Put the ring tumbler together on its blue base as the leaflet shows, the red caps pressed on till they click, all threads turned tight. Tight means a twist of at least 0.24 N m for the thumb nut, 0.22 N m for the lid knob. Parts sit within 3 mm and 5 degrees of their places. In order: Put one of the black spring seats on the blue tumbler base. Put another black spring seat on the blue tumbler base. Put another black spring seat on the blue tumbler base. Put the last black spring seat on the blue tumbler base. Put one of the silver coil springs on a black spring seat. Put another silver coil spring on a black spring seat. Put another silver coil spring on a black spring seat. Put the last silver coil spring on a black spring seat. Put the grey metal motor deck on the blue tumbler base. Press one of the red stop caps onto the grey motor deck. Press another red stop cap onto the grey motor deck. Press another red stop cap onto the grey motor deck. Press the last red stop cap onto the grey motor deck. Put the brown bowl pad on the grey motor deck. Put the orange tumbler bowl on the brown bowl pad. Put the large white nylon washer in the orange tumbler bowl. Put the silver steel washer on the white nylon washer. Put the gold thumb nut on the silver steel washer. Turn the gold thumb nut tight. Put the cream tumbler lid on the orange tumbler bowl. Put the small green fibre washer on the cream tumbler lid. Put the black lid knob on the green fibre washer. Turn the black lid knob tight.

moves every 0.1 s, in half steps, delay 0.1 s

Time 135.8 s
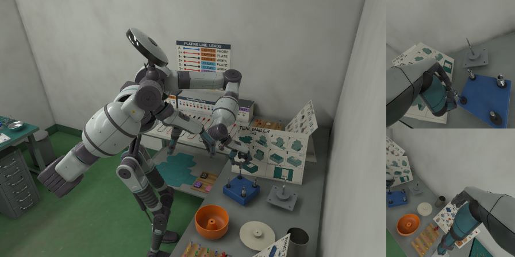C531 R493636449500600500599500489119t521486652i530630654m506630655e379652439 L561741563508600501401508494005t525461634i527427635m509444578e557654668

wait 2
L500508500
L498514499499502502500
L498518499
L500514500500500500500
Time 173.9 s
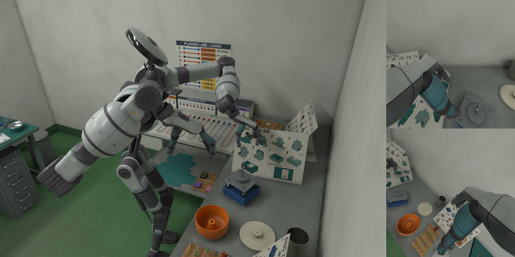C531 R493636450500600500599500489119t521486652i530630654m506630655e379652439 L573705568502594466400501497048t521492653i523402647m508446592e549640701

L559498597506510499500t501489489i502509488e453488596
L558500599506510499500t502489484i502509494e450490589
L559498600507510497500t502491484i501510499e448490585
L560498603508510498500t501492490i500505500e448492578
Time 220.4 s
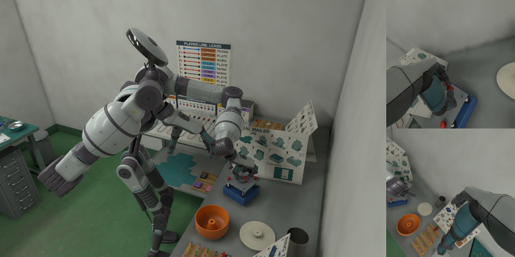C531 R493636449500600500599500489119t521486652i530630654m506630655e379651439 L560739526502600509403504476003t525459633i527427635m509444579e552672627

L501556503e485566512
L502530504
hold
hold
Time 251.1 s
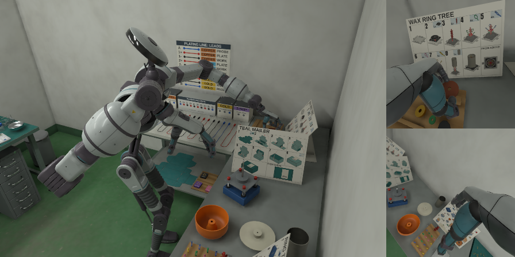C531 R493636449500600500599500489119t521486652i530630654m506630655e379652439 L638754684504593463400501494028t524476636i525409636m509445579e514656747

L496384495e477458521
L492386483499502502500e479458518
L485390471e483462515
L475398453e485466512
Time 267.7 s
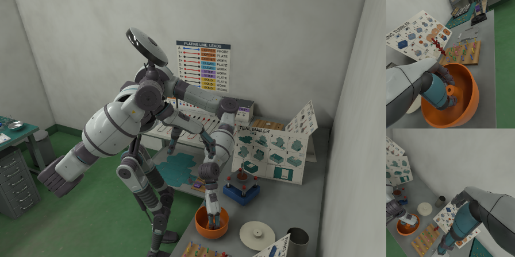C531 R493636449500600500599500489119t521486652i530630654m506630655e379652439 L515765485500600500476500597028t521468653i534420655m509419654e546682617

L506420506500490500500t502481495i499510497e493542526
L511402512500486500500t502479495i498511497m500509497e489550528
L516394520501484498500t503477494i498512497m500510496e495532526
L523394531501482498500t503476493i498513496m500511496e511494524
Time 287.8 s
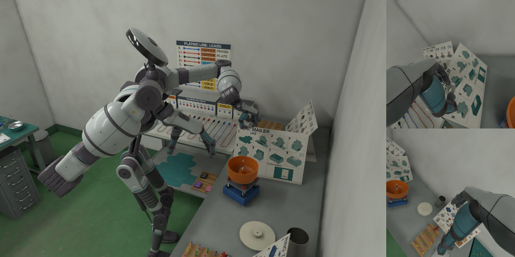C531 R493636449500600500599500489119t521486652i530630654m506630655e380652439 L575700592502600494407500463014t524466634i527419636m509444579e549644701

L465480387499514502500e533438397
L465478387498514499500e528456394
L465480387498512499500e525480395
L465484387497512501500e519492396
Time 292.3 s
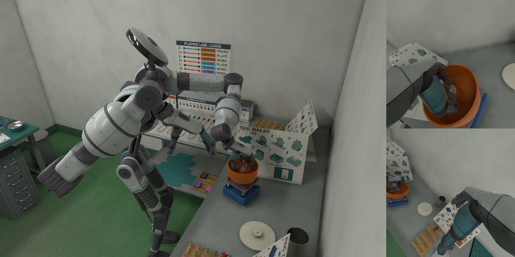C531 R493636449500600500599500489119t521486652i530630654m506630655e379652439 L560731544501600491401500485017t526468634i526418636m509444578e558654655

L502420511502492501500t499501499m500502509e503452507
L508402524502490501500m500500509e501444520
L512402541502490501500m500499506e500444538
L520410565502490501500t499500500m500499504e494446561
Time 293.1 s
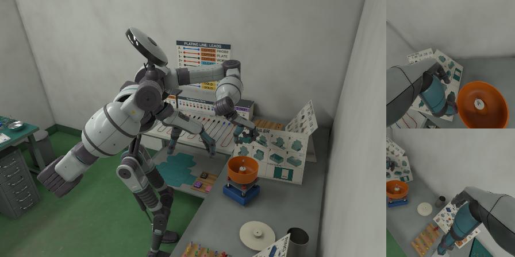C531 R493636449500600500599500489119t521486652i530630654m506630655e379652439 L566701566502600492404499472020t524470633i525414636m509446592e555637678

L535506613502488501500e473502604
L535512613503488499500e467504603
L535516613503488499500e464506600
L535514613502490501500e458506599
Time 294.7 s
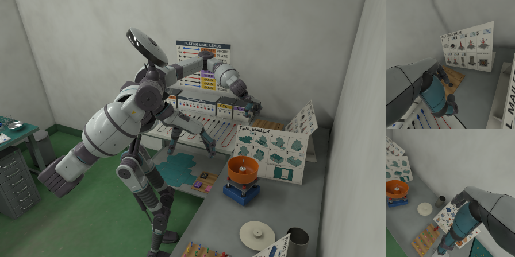C531 R493636449500600500599500489119t521486652i530630654m506630655e379651439 L594712658500600497417499444020t524470633i525414636m509446593e515642747

L532520613503488499500e447510542
L536514611503488499500e450506537
L534526610502488501500e460510529
L533536607503490499500e466512523
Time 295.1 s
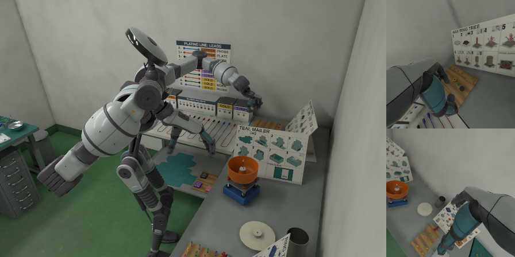C531 R493636450500600500599500489119t521486652i530630654m506630655e379652439 L601716681500600498422499438020t524470633i525414636m509446593e505644754

L532546602501490498500e467514522
L527562591501488498500e481518511
L525580580501488498500e493522503
L519598562503488499500e504526498
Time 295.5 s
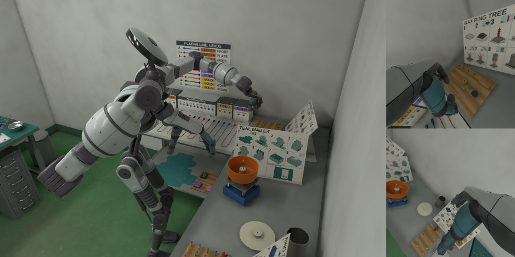C531 R493636450500600500599500489119t521486652i530630654m506630655e379652439 L607726702500600499427499432020t524470633i525414636m509446593e500647757

L516604546503490499500e513530491
L509612527503490499500e521534485
L505610515501490498500e525534480
L501602506e525534480
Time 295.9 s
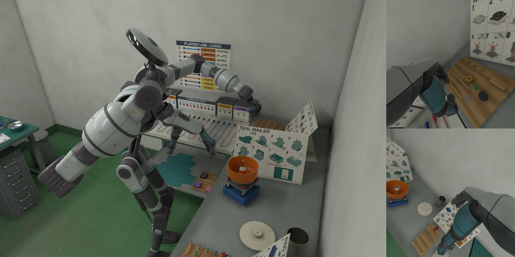C531 R493636450500600500599500489119t521486652i530630654m506630655e379652439 L610748711500600500432500426020t524470633i525414636m509446593e504654755

L500590500e522532481
L498572496e517528485
L501548498
L499528497
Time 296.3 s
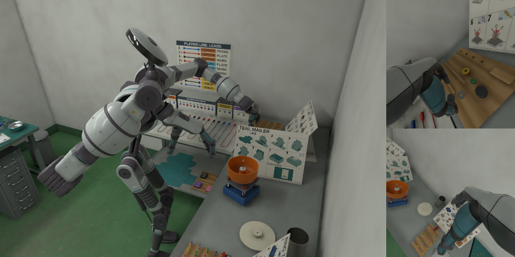C531 R493636449500600500599500489119t521486652i530630654m506630655e379651439 L610763711500600500434500425020t524470633i525414636m509446593e507658752

L498512499
hold
hold
hold
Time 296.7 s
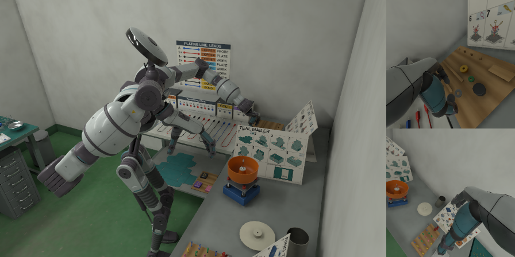C531 R493636449500600500599500489119t521486652i530630654m506630655e379651439 L610767711500600500433500425020t524470633i525414636m509446593e508660751

L506514494500498500500
L511528490
L509538489
L507538493
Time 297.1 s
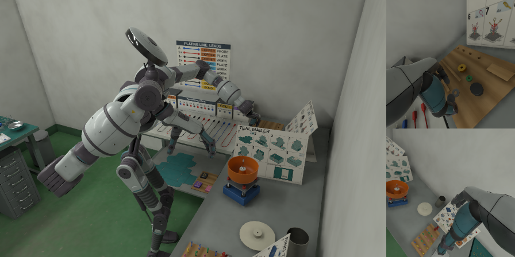C531 R493636449500600500599500489119t521486652i530630654m506630655e379651439 L612771710500600500434500425020t524470633i525414636m509446593e510662749

L502534497
L501528498500500500500e511508490
L499520502
L500512500
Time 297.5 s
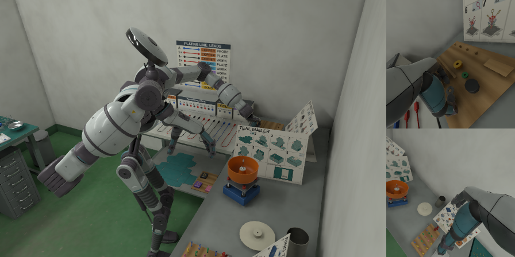C531 R493636450500600500599500489119t521486652i530630654m506630655e379652439 L612777709500600500434500425020t524470633i525414635m509446593e513664747

hold
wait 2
Lt500497500i500503500
Lt500495500i500505500
hold
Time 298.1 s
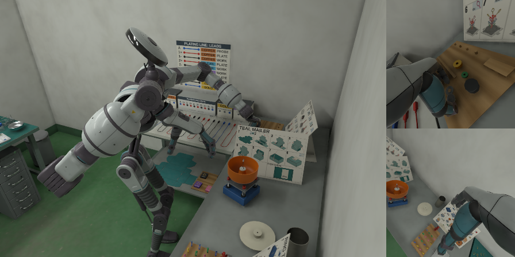C531 R493636449500600500599500489119t521486652i530630654m506630655e379652439 L612777709500600500434500425018t524469633i525415635m509446593e513665747

Li500504501
Lt500498500i500504501
Li500504501
Lt500498500i500504501
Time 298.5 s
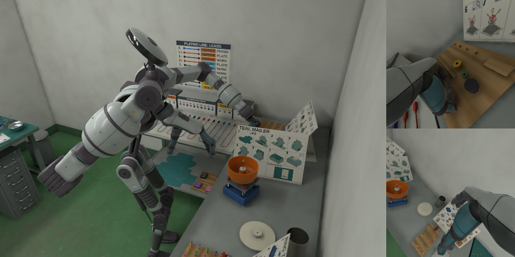C531 R493636449500600500599500489119t521486652i530630654m506630655e379652439 L612778709500600500434500425011t524465633i526420635m509446593e513665747

Lt500497500i500504501
Lt500497500i500504501
Lt500498499i500503499
Lt501490495i502510495m500500497
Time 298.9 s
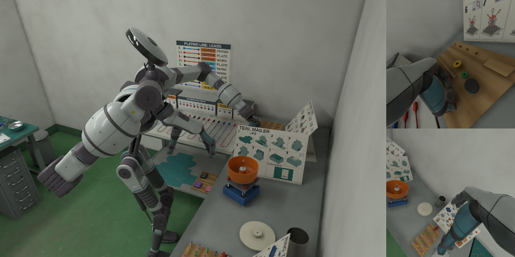C531 R493636449500600500599500489119t521486652i530630654m506630655e379652439 L612777709500600500434500425009t524464634i526423636m509446593e512664747

Lt502482491i503517491m500501496
L498502499t503479490i504519490
L498496499t503478490i504520490m500500496
L498490499t503478489m500500496
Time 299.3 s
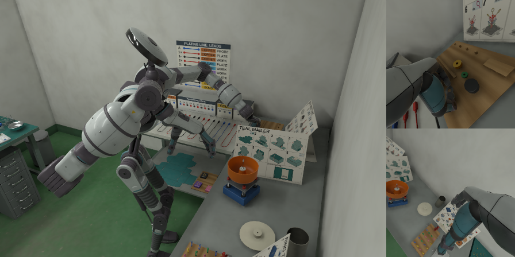C531 R493636449500600500599500489119t521486652i530630654m506630655e379652439 L612777709500600500434500425008t524464634i528423635m509447589e512664747

L500482500m500500496
L500474500m500500496
L500464500
L500448500t505478489i501519489m500500496
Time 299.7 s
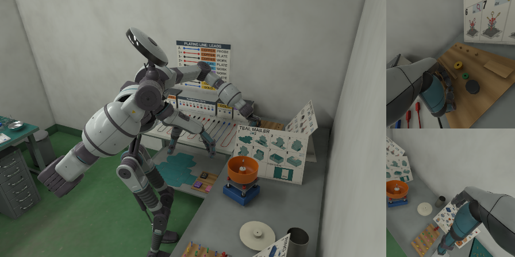C531 R493636449500600500599500489119t521486652i530630654m506630655e379652439 L612773709500600500434500425008t523463634i529424635m509446584e511663748

L500432500e488468516
L500414500m500499497e484462518
L500398500e481460519
L498386499499502502500e475460520
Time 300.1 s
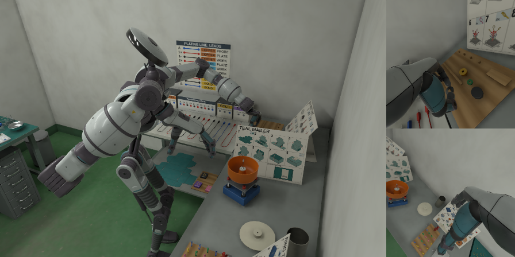C531 R493636449500600500599500489119t521486652i530630654m506630655e379652439 L612758709500600500434500425009t525464635i527424635m509446580e507656752

L498384496499504502500m500499499e475462520
L496386488500508500500e476464518
L492390476500510500500e481468514
L488392459499510502500e486468510
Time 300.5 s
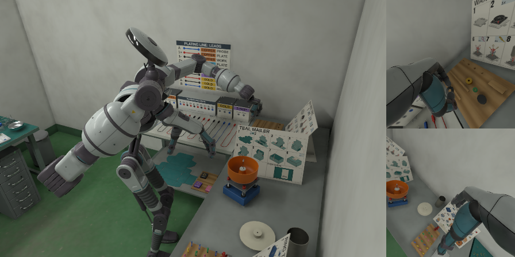C531 R493636450500600500599500489119t521486652i530630654m506630655e379652439 L611735707501600500431500427009t525464635i527424635m509444579e502648756

L480404442499510502500e500472500
L478418424499510502500
L473436409499510502500
L471454398497510501500
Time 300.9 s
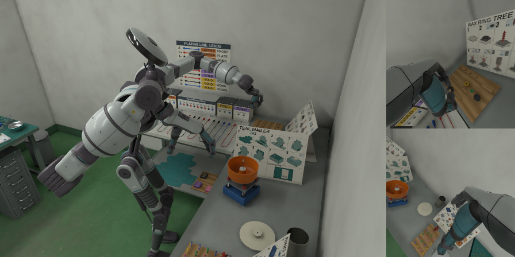C531 R493636449500600500599500489119t521486652i530630654m506630655e379652439 L607716695501600499426500432009t525464635i527424635m509444579e503644755

L467470393498510499500e539486473
L464482389500510500500e545486467
L465488387499510502500e550490463
L466492386497510501500e553494458
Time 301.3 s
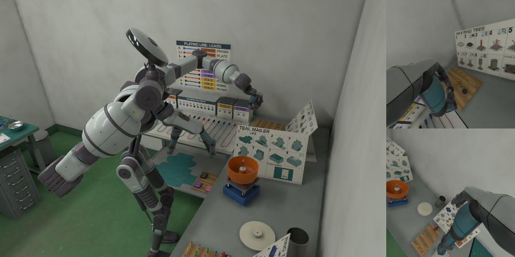C531 R493636450500600500599500489119t521486652i530630654m506630655e379651439 L600710673502600498422500438009t525464635i527424635m509444579e512641749

L464500386499512502500e555498455
L465492387497512501500e554496449
L464492389497510501500e556494446
L464494389497510501500e559494438
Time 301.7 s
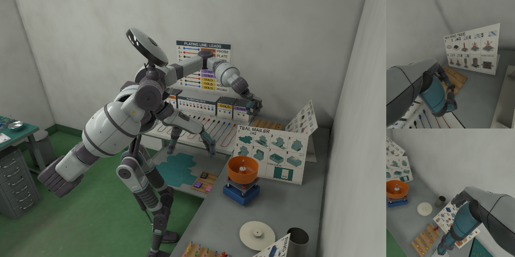C531 R493636449500600500599500489119t521486652i530630654m506630655e379651439 L593708650502600497417499444009t525464635i527424635m509444579e523640739

L464496389500510500500e562496433
L466490386498510499500e560494425
L465496387499510502500e559498424
L465492387497510501500e556496420
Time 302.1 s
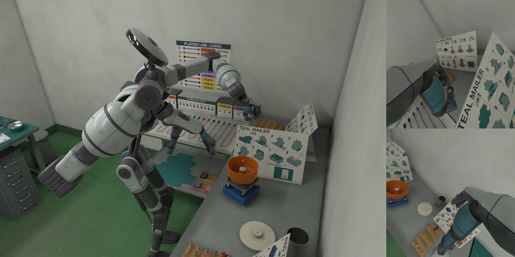C531 R493636449500600500599500489119t521486652i530630654m506630655e379651439 L586707626502600496413500450009t525464635i527424635m509444579e535640725

L464494389498512499500e554498416
L464494389498512499500e551498409
L465490387498510499500t503477487e549496405
L465494387497510501500e545498400
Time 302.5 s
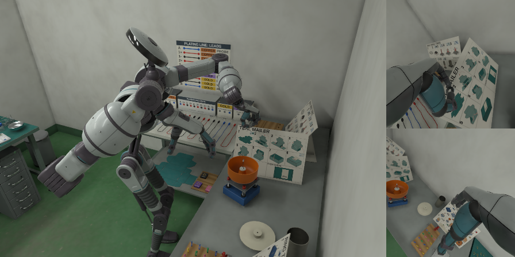C531 R493636450500600500599500489119t521486652i530630654m506630655e379652439 L580706607502600495410500456009t525464635i527424635m509444579e544639711

L464496389499510502500e540502400
L464492389497510501500e534500398
L464494389498512499500e531500396
L464496389498512499500e528500394
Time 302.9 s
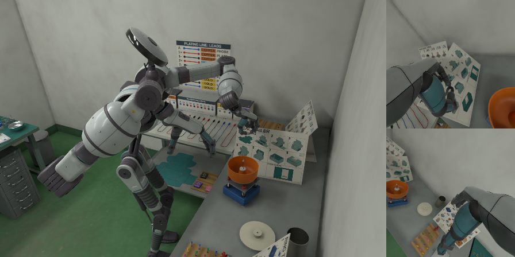C531 R493636449500600500599500489119t521486652i530630654m506630655e379651439 L573704583501600494407499462009t525464635i527424635m509444579e552639691

L465494387498510499500e521476390
L465496387497510501500e512458389
L466498390498510499500e507468393
L468518406498510499500e506502409
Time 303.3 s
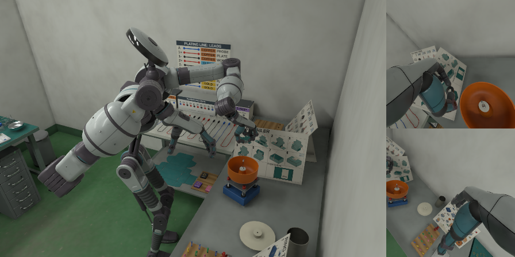C531 R493636449500600500599500489119t521486652i530630654m506630655e379651439 L565703557501600493405499470009t525464635i527424635m509444579e557633663

L476540430498508499500e506526432
L488552459496506500500e503532459
L496550481496506500500
L499536494
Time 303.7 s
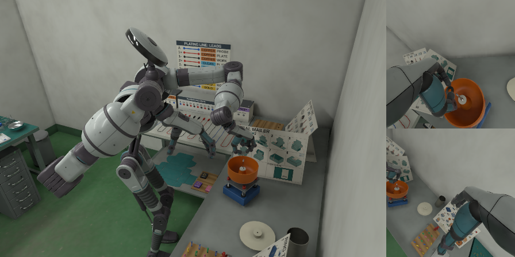C531 R493636449500600500599500489119t521486652i530630654m506630655e379652439 L560711544502600492403500475009t525464635i527424635m509444579e558638652

hold
hold
L500500500
hold
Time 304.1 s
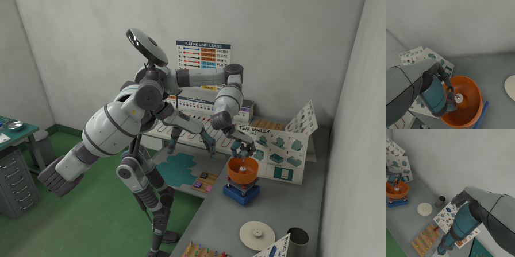C531 R493636450500600500599500489119t521486652i530630654m506630655e379652439 L560714544502600491403500476009t525464635i527424635m509444579e558640652

hold
hold
hold
hold
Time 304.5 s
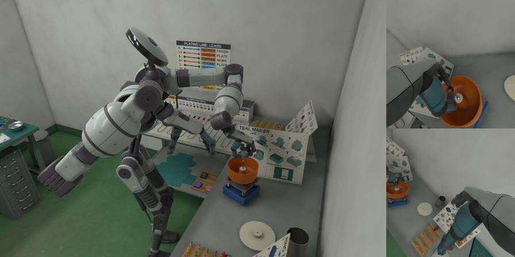C531 R493636450500600500599500489119t521486652i530630654m506630655e379652439 L560715544502600491403500476009t525464635i527424635m509444579e558640653

L501506498503500499500
L504512498
L504516498
L503514499
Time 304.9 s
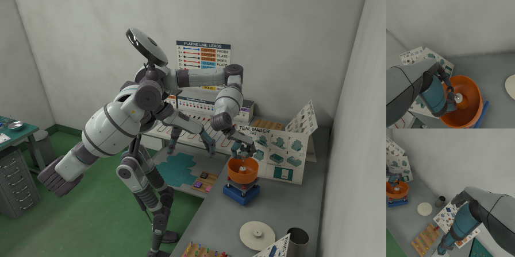C531 R493636449500600500599500489119t521486652i530630654m506630655e379652439 L561716544502600492403500476009t525464635i527424635m509444579e558641652

L500512500
L500514500
L500522500
L500530500e499512497
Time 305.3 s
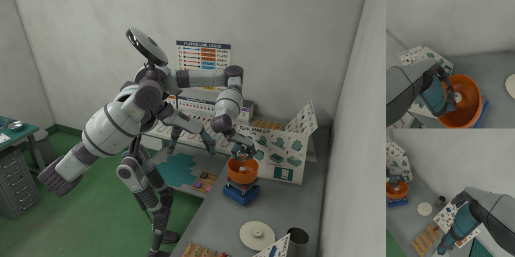C531 R493636450500600500599500489119t521486652i530630654m506630655e379652439 L561720544502600492403500476009t525464635i527424635m509444579e558643651

L500538500e499516497
L500540500e499520497
L499542502e501526498
L500538500e499522497
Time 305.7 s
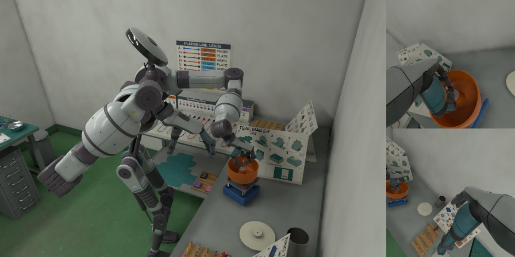C531 R493636449500600500599500489119t521486652i530630654m506630655e379651439 L561728544502600493403500476009t525464635i527424635m509444579e558647650

L500534500i503519490e499518497
L500526500
L500516500
hold
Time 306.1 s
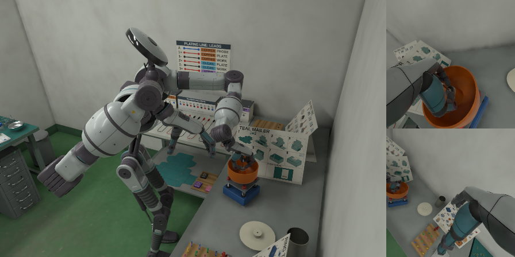C531 R493636449500600500599500489119t521486652i530630654m506630655e379651439 L561733544502600492403500476009t525464634i526424636m509444579e558650650

hold
hold
L500500500t502482491i503515492
L500498500t501494498i501505498
L500496500t500501500i500499500
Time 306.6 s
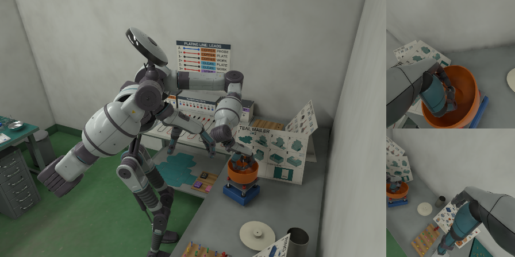C531 R493636449500600500599500489119t521486652i530630654m506630655e379651439 L561733544502600492403500476009t525464634i526424636m509444579e558650650

L500492500
L500480500t500501500
L502462501t500502500i500497500m500500501
L502438504500498500500t499504499i499494499m500501507e502462508
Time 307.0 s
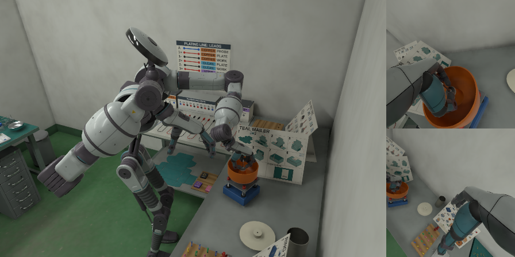C531 R493636449500600500599500489119t521486652i530630654m506630655e379651439 L561731544502600492403500476010t525464634i526423636m509444579e558649650

L505420510i499494499m500502509e500450514
L509406523502498501500m500502509e499442528
L513406532502496501500m500500507e498444537
L511438524t500499500m500499505
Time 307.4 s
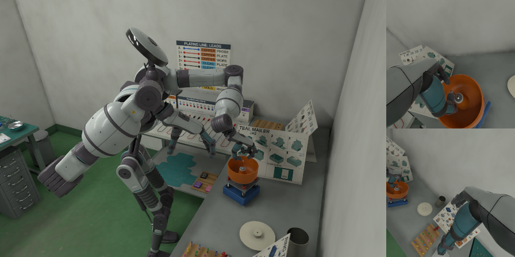C531 R493636449500600500599500489119t521486652i530630654m506630655e379651439 L562714547502600493403500475016t524468633i526417635m509447589e558637656

L503476509
hold
hold
hold
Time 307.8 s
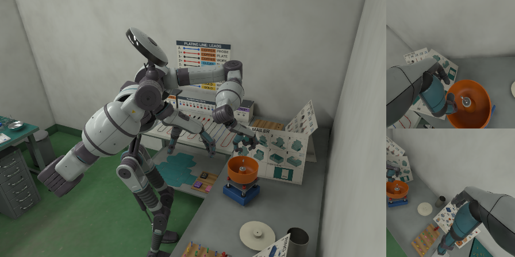C531 R493636450500600500599500489119t521486652i530630654m506630655e379652439 L563708549502600493403500474016t524467633i525416635m509445592e558636657

hold
Lt500501501i500498502m500500501
Lt501508510i500489512m499499514
Lt501520519i502472520m498488539
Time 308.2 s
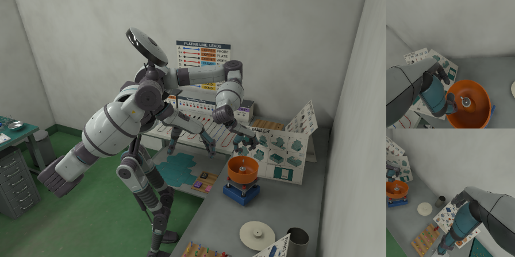C531 R493636450500600500599500489119t521486652i530630654m506630655e379652439 L563708549502600493403500474017t524468634i525415637m509445593e558636657

Lt502538518i503461515m499454556
Lt500533510i506467505m501428546
Lt498525501i507483499m502446524
Lt496511498i505494499m502468503
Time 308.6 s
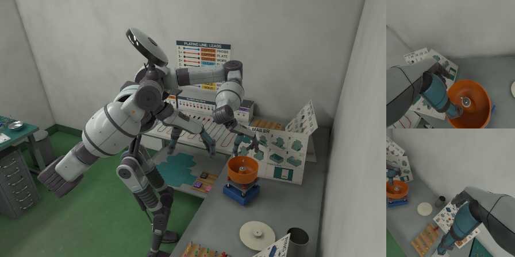C531 R493636449500600500599500489119t521486652i530630654m506630655e379652439 L563708549502600493403500474102t525505654i529373654m508392654e558636657

Lt497507498m501487499
hold
Lm500495500
hold
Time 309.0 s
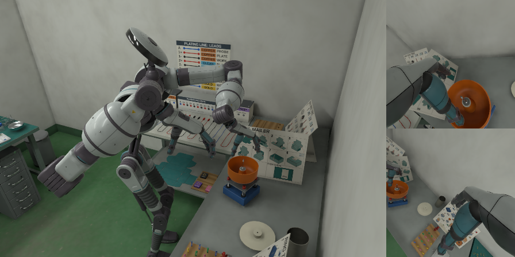C531 R493636449500600500599500489119t521486652i530630654m506630655e379652439 L563708549502600493403500474119t522514652i533370654m509370654e558636657

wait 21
L501480503t500494502i501503501m500501500
L505458508t500490502i501506501m500504500
L511438524502498501500t500487501i500509501m500508500
L519440545502496501500t500488500i500510500m500510500e492460545
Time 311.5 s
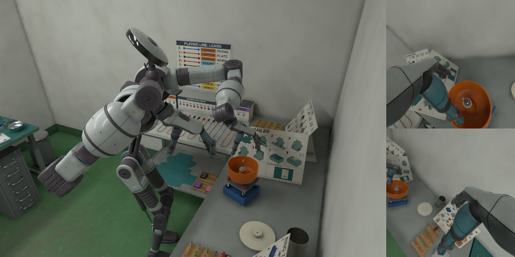C531 R493636449500600500599500489119t521486652i530630654m506630655e379652439 L564703550502600493403500474113t522507654i534375655m509372654e557632660

L530456572502496501500t500490500i500510500m500511500e490468575
L541480595502496501500t500491500i500511500m500511500e488484597
L547502608502496501500t500490500i500511500m500511500e485502609
L548510610502496501500t500489500i500511500m500511500e479506610
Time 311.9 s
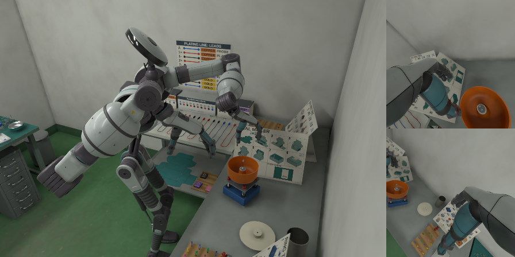C531 R493636449500600500599500489119t521486652i530630654m506630655e379652439 L570695565502600494404500471086t522494653i534389655m509386654e555628678

L548512607502496501500t500489500i500510500m500511500e473506609
L545514607502496501500t500490500i500510500m500511500e469508604
L543514606502496501500t500491500i500511500m500511500e466510602
L545514607501496498500t500492500i500505500m500511500e461510598
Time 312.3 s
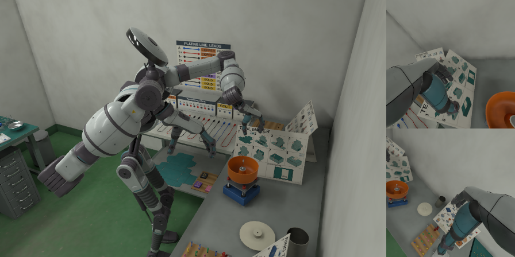C531 R493636449500600500599500489119t521486652i530630654m506630655e379652439 L580698588501600495405499469060t522481653i534402655m509400654e549630699

L548512607501496498500t500499500i500505500m500505500e457508593
L547514608502496501500t500498500i500503500m500504500e454510590
L547516608502496501500m500501500e452512586
L547514608500496500500t500491499i500505499m500505499e449512584
